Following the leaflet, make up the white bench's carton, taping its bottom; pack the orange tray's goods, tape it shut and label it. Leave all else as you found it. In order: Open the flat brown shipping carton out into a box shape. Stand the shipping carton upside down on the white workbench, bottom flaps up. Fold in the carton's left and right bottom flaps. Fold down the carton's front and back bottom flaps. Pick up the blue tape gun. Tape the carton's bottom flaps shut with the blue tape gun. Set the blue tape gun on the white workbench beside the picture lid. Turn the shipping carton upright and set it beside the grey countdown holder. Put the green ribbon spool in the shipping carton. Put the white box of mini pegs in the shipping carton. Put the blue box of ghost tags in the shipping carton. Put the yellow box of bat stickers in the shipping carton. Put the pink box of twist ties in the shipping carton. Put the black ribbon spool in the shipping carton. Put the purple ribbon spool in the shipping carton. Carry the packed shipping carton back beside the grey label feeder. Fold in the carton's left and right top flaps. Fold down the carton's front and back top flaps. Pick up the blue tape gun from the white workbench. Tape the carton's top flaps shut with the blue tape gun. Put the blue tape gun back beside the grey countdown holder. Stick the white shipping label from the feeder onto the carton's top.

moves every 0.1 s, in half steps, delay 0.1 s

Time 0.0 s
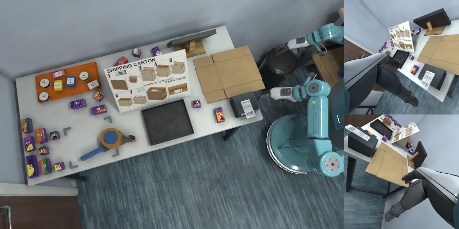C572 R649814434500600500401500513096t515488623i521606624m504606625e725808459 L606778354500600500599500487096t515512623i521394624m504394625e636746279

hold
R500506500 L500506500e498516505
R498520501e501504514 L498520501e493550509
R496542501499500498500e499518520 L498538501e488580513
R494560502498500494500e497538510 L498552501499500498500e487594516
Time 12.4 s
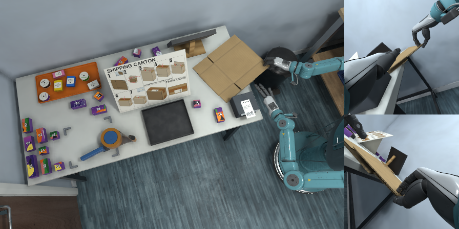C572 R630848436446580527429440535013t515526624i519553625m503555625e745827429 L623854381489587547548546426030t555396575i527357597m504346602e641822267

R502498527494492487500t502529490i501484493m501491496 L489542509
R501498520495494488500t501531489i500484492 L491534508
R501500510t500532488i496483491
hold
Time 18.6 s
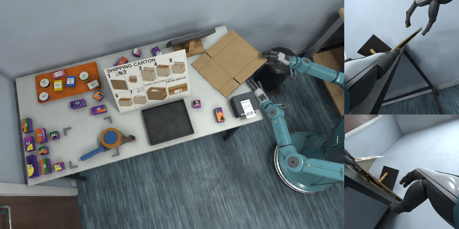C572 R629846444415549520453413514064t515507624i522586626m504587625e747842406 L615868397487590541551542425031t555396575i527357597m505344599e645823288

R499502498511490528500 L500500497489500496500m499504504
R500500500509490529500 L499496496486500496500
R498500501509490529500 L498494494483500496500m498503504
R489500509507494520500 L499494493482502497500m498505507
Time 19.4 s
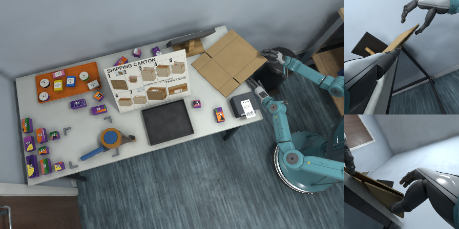C572 R624845448403521515479402502064t515507624i522586626m504587625e728841398 L615864395488596525551528418031t555396575i527357597m504344599e640815290

R477484520505500493500 L500502497m499507507
R482472507509500489500
R486462499514500485500e514504504 Lm499507507
R488456492515500484500 Lm499507508
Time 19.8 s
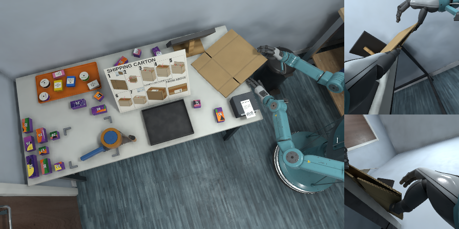C572 R620842451404525515474403498065t515506624i522586626m504587625e725838403 L615863395489597522551525417031t555396575i527357597m504345600e638813292

R487456488515500484500 Lm499507508
R491468489511500488500
R495482494t500505501 Lm500509510
R497494497502500499500
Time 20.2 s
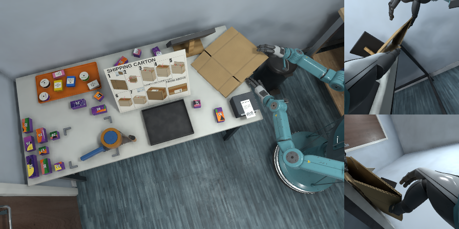C572 R618834449408534519464408488068t515503624i522586626m504587625e729839406 L615863395489597522551525418031t555396575i527357597m504344598e638813291

R499498498t501507501 Lm500510511
Rt501507501
R499498498t501507501 Lm500511512
R492488494503500495500t501507500 L500514497m500511512
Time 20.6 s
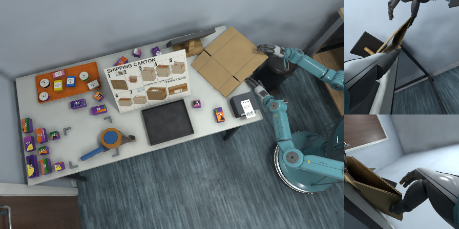C572 R618834449408534519464408488067t515505625i522586626m504587625e729839406 L615863395489597523551525418031t555396575i527357597m504344599e638813291

R487476488509500489500t501507500 Lm500512512
R480468483514500485500t502508500 L503516497m500512512
R477466480515500484500 L502518496
R476468478514500485500t502509500
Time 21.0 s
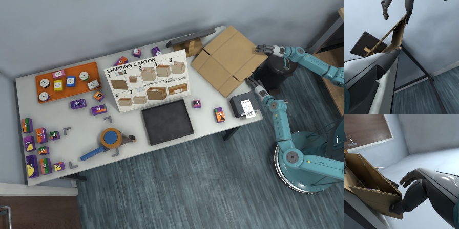C572 R615829446411540522456412481067t514505625i522586626m504587625e731837410 L614863395488597523551526418030t555396575i527357597m503346601e639813292

R476474478512500487500 L502516496m501512512
R476478478511500488500t502510500
R480482480509500489500
R480484480508498491500 Lm501512513
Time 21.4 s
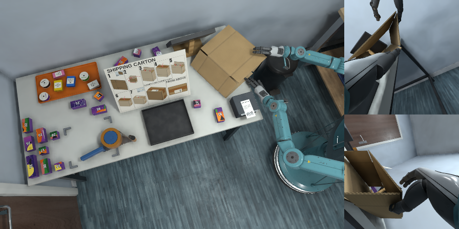C572 R610824442415546526448419473065t515506624i522586626m504587625e733829424 L614863395488597523551526418030t555396575i527357597m504346601e639814291

R478486477508498491500t502510500 L502516496492500497500m501513513
R470488471512500487500
R464490468516500481500 Lm501512512
R459494464516500478500 L503516495m501512512
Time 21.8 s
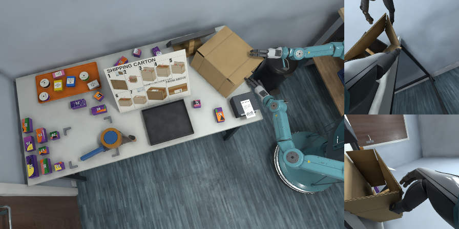C572 R605821437419550530442426467065t515507625i522586626m504587625e730810439 L614863395487596523550526418030t555396575i527357597m504346602e639814292

R453496458517500480500 Lm502513512
R451500452513500484500t502509499
R451502452509498489500
R455508454505498493500
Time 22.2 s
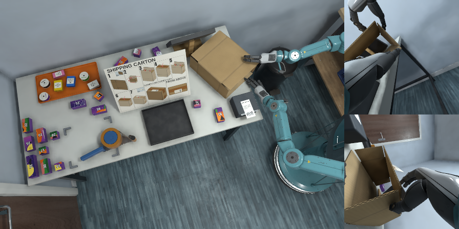C572 R597821430426556536433437460064t515508624i522586626m504587625e719795441 L614863395487597523551526418030t555396575i527357597m503346601e639814291

R459512459503498495500t502508500 Lm503513513
R466516463502498496500
R470518468503498497500
R475518474t502506500
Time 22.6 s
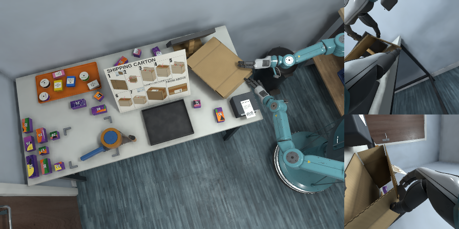C572 R590824423428558538431441458062t515509624i522586626m504587625e710793436 L614863395487597523551526418030t555396575i527357597m503346601e639814291

R480516477
R487512485t502504501 Lm504514513
Re492498494
R504498502t503503501
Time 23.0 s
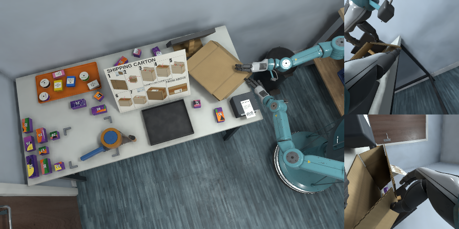C572 R587826420428557538431441458061t514510624i522586626m504587625e706795432 L614863395487597523551526418030t555396575i527357597m504346602e639814291

R516488513
R531482526495498504500t503501500
R540482537494498505500
R545488543494500505500t502499500
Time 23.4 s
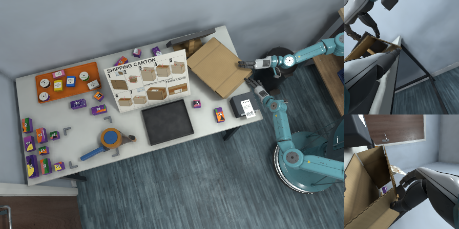C572 R592822425426557537432439458060t515511625i522586626m504587625e710793436 L614863395487597523551526418030t555396575i527357597m504347602e639814291

R546494545494500505500
R545500543488500510500t501498500
R541504541485500516500t501498499
R536508535486500517500t500498499
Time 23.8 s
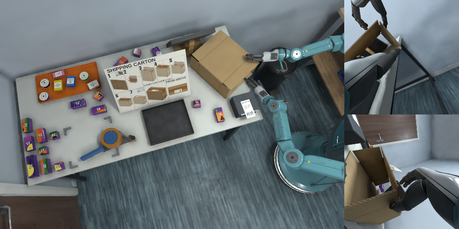C572 R601821433423555533436433463062t517510625i522586626m504587625e722797442 L614863395487597523551526418030t555396575i527357597m504347602e639814291

R529510530487500516500t499498500e542566485 Lm504514513
R525512526488500513500e533566474
R521512521489500512500
R514510517t499500500 L506516498
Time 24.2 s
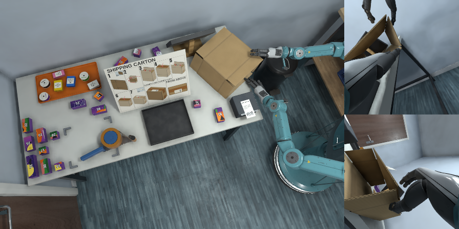C572 R607822439417549527444423469064t516507625i522586626m504587625e731811439 L614863395487597523551526418030t555396575i527357597m505347602e639814291

R506508510
hold
hold
R513500500 L506502498
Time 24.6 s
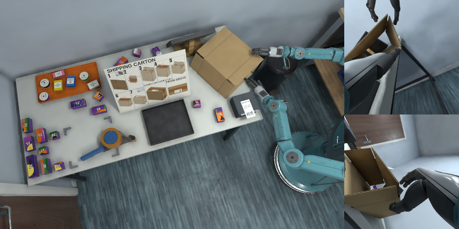C572 R609824441416548527445421471064t515507625i522586626m504587625e734819434 L614863395487597523551526418030t555396575i527357597m505347602e639814292

R526500499 L506486498
R533500498 L506472498m502512512e483474502
R531500497 L503466497m501510509
R529500491 L503466497m500507506
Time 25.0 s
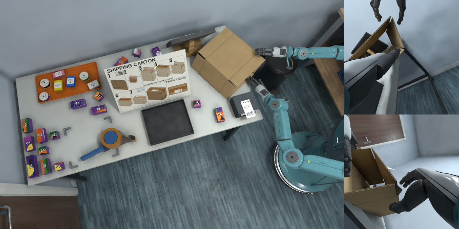C572 R614824441416548527446421471064t515507625i522586626m504587625e738817437 L615859394489597521551524417024t555396575i527357597m507357612e637811291

R528500484 L508468493m498495496
R529498478 L524470476m498490491
R527500474 L537468460m498489490
R526502472 L534460447m499493493
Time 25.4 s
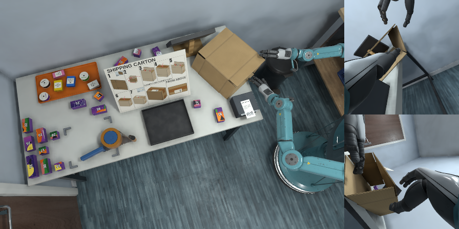C572 R620823437416548527446421471064t515507625i522586626m504587625e744814440 L618852391489597520551523417026t555396575i527357597m505353609e635809289

R525502473 L521448442m499495494
R525500473 L498438433e475470437
R526500472 L477438427e474460430
R525500471 L463454426e481464426
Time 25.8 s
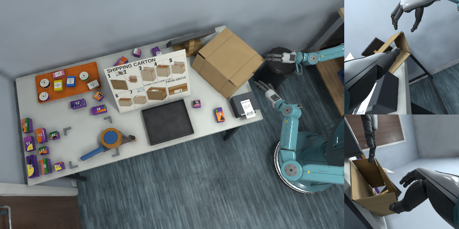C572 R625824432416548527446421471064t515507625i522586626m504587625e749812442 L621842380489597520551523417029t555396574i527357597m504348603e631806277

R523500475 L460474432e489474433
R515500484 L472488458
hold
R500500500
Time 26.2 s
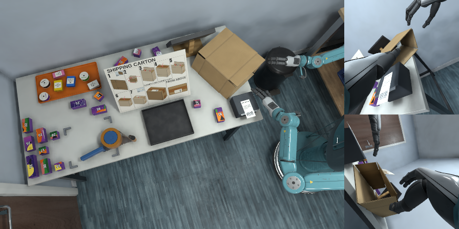C572 R630823427416548527446421471064t515507625i522586626m504587625e752811442 L614835366490597520551523417029t555396574i527357597m504347602e628800263

hold
R499498498 L500498500
R499486498e507518481 L500488500e513514502
R500470500e513530457 L502470499e529522506
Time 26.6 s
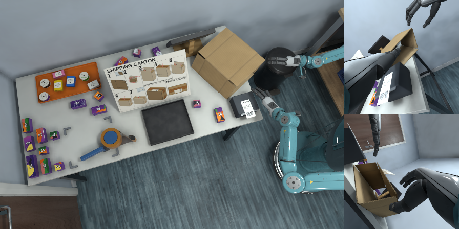C572 R630823427416548527446421471064t515507625i522586626m504587625e752811442 L614835366490597520551522417029t555396574i527357597m504347602e628800264

R503456500e514522449 L502456499e538514510
R503452500e508504454 L502452499e537502513
R500462500e503494461 L500462500e536498511
R498476501e500496466 L498476501e535504512
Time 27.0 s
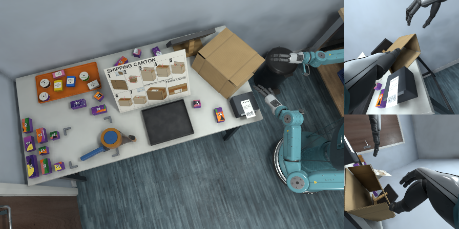C572 R630814426416548527446421471064t515507625i522586626m504587625e755814434 L615825366490597520551522417029t555396574i527357597m504347602e635803266

R498492501e499506474 L498494501e526516512
R498502501e498508489 Le514516507
Re499504498
hold
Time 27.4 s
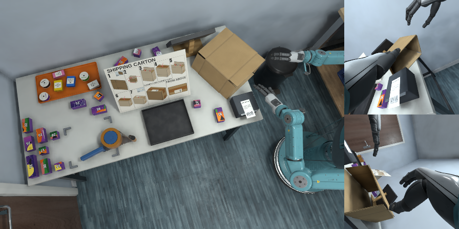C572 R630812427416548527445421471064t515507625i522586626m504587625e755814428 L614824366490598520551522417029t555396574i527357597m504347602e640805268

hold
hold
B501504496
B504510490
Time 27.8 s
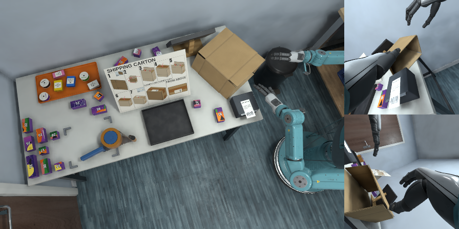C572 R630812427416548527446421471064t515507625i522586626m504587625e755814428 L614823366490597520551522417029t555396574i527357597m504347602e640805268

B507517483
B509524477
B511530471
B514536465
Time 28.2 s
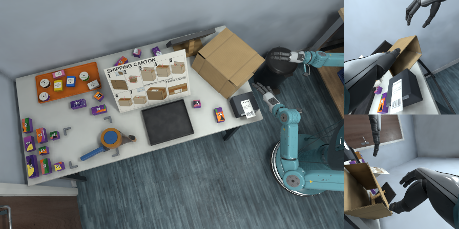C572 R630812427418548531444421473064t515507625i522586626m504587625e755814423 L612823368490597520547522415029t555396574i527357597m504347602e633805268

B517541460
B519546455
B521550450
B522554446
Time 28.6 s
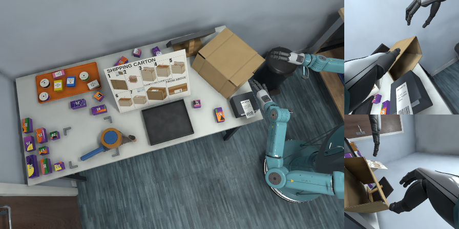C572 R630812428423548542441421481064t515507625i522586626m504587625e753814409 L603823372493598521534522409029t555396574i527357597m504347602e613805270

B524558443
B525560441
B526562438
B527564437
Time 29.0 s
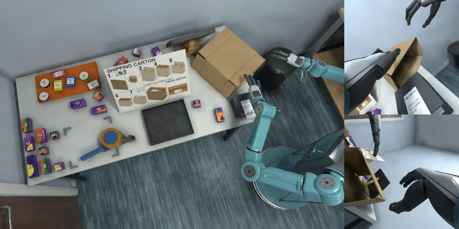C572 R630812429432548555439421492064t515507625i522586626m504587625e748814389 L594823379497597522518522404029t555396574i527357597m504347602e586805276

B528565436
B528565436
B528564436
B527563437
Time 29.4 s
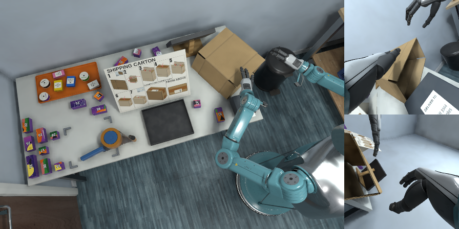C572 R631812431444548568438421505064t515507625i522586626m504587625e738814367 L585823388502597522498522403029t555396574i527357597m504347602e557805289

B526561439
B525558442
B523555445
B521552448
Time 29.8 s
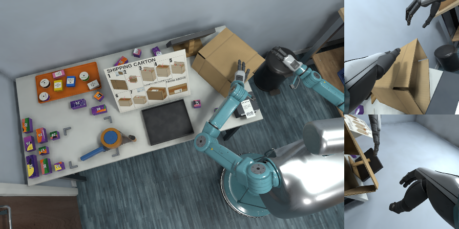C572 R632812432458548577440421516064t515507625i522586626m504587625e725814350 L579823399506597521480522405029t555396574i527357597m504347602e533805307

B520548453
B518543458
B515537463
B512532468
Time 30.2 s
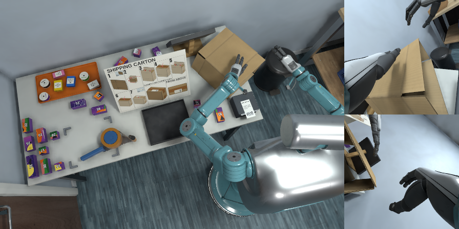C572 R632812433469548582443421524064t515507625i522586626m504587625e713814337 L576824408509598520467522408029t555396574i527357597m504347602e516805324

B510526474
B507520481
B505513488
B502506494
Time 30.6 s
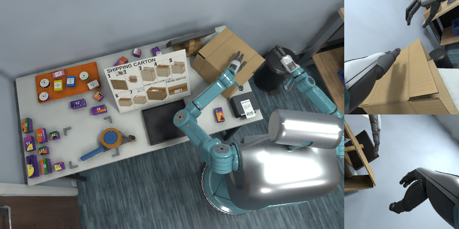C572 R633812433475548584445421528064t515507625i522586626m504587625e705814331 L574824412510597520460522411029t555396574i527357597m504347602e508805334

hold
hold
hold
hold
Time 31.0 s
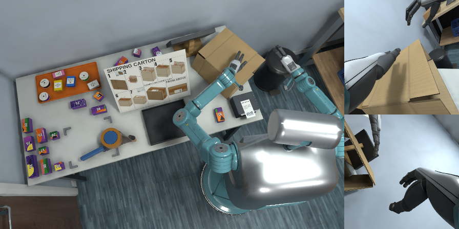C572 R634812433476548584445421529064t515507625i522586626m504587625e704814331 L575823412511597520460522411029t555396574i527357597m504347602e507805336

L503482496
L511464491
L520448480
L525448473
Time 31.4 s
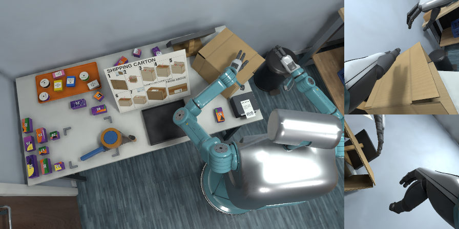C572 R633812433476548584445421529064t515507625i522586626m504587625e704814331 L576818411510597520460522411029t555396574i527357597m504347602e508803337

L518466482
L507488493
hold
hold
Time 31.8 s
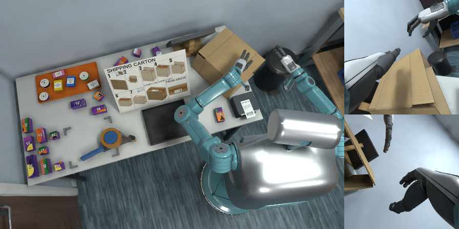C572 R633812433476548584445421529064t515507625i522586626m504587625e704814331 L579812408510597520460522411029t555396574i527357597m504347602e509802339

hold
Lt511507504i499505506m500502503
Lt523532520i497514515m500513512
Lt515562538i496529523m500527518
Lt481586546i496530521m500535517
Lt443589532i497521513m500529512
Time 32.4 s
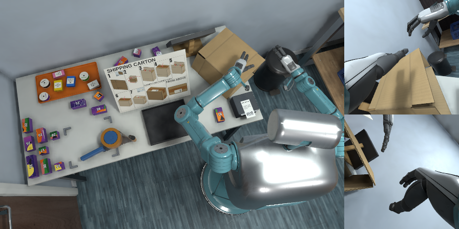C572 R633812433476548584445421529064t515507625i522586626m504587625e704814331 L579812408511597520460522411042t575422592i524369610m504359613e509802339

Li498511505m500520506
Lt467532500i499505502m500512503
Lt490514497
Lt493505498
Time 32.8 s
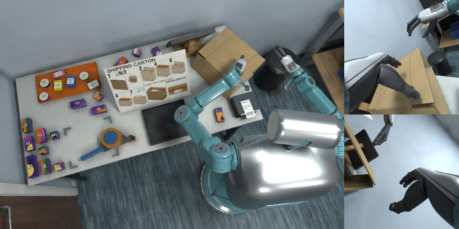C572 R633812433476548584445421529064t515507625i522586626m504587625e704814331 L579813408511597520460522411096t522507625i521393624m504391625e509802339

Le479470509
L502498500e461442515
Le460430517
Le465430514
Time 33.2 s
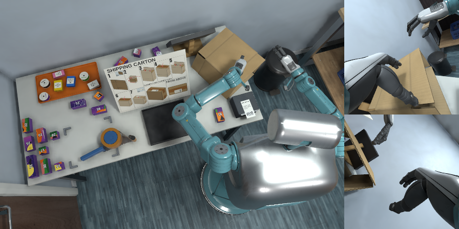C572 R633812433476548584445421529064t515507625i522586626m504587625e704814331 L579812408510597520460522411096t515512623i521394624m504393625e505796341

Le471430514
Le475428511
Le481428510
Le487426510
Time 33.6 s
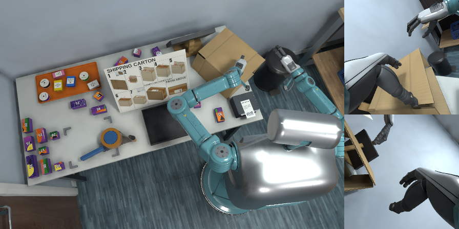C572 R633812433476548584445421529064t515507625i522586626m504587625e704814331 L579812408510597520460522411096t515512623i521394624m504393625e499781344

Le493426509
Le499428508
Le505428507
L500500500e507442505
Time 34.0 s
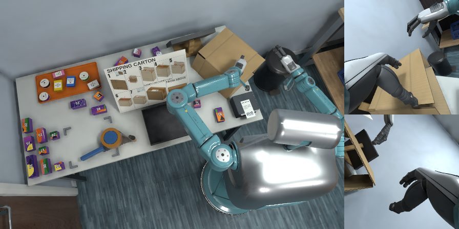C572 R633812433476548584445421529064t515507625i522586626m504587625e704814331 L579812408510597520460522411096t515512623i521394624m504393625e498765346

Le506470503
hold
hold
hold
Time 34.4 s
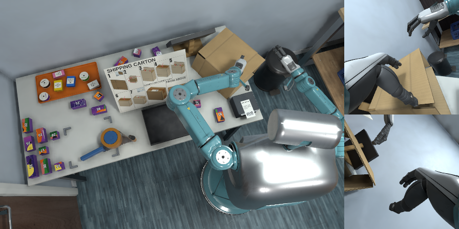C572 R633812433476548584445421529064t515507625i522586626m504587625e704814331 L579812408511597520460522411096t515512623i521394624m504393625e498757346

hold
R491482495499490488500t500503500i500497500m500496500 L503494492505506511500t500491501i500504501m500504500
R485468492499482476500t500509500i500491500m500490500 L506488481509512523500t500485501i500509501m500510500
R488468487498478470500t500511500i500489500m500488500 L511486473512514529500t500483501i500512501m500512500
R490478485498476470500t500511500i500488500m500488500 L514488466512512529500t500486500i500512500m500512500
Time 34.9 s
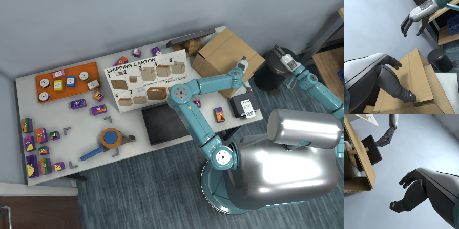C572 R631808432474551582435428524054t515512625i522581626m504581625e710806335 L580811405501597524453521415086t515501624i521401625m504400625e500755347

R494486483499474472500t500510500i500495500m500495500 L515490460512512529500t500486500i500512500m500512500
R498496480501474476500t500503500i500494500m500495500 L519492455510512529500t500486500i500512500m500512500e532470514
R499506478501472478500t500503500 L521496453510512531500t500486500i500512500m500512500e542466517
R499516476504470479500t500502499i500496499 L522500451510510531500t500489500i500512500m500512500
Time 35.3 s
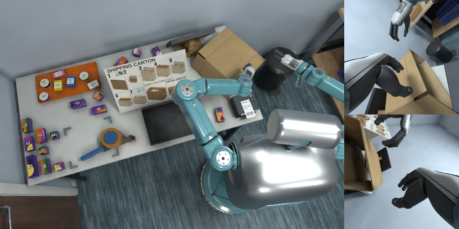C572 R630806428470556578419443510035t515522625i521572626m504572625e718786342 L583809397483593532441517421054t515485624i521416625m505415625e505750350

R503526475508468483500t501513497i499491498m500495499 L522504451508508531500t500498500i500512500m500512500
R503538473510468485500t500502500i500498500m500499500 L520506451508508531500t500499500i500505500m500510500
R503546475513468488500i500502501m500501500 L518512451508508531500t500499500i500505500m500505500
R502552480515468492500t499495501 L515516454508508531500m500503500
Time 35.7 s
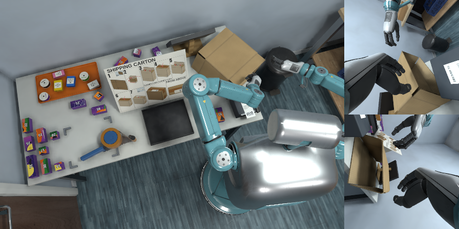C572 R630812422460555573412454487024t516528623i521566625m504568625e720778343 L586809387465585540433507426036t515479624i521428626m505428625e516745354

R498558484520468496500 L511520460506508532500e568490514
R495558489522470499500i500501500 L508526467506506532500t501488498i500509498m500505499e570490512
R493558493525474503500 L501530476504506532500t500498500i500502500m500501500
R490556497527476505500 L494536483504506534500t501490498i500507498m500504499
